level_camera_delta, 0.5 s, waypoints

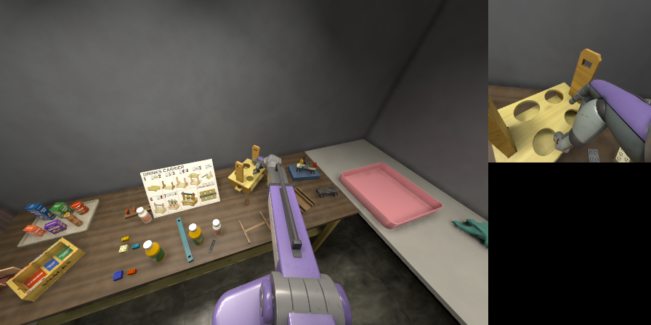R 68 747 764, -42 91 7, 10 -3 99, 38, tips 15 9 122, 15 86 123, 6 36 87, -8 31 78, -18 32 70. Base. Camera 897, 0 67 74, 100 0 0

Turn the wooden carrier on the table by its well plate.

R524521482505555526497t500502500i500497500m500501500r500500500l500500500 B500500500
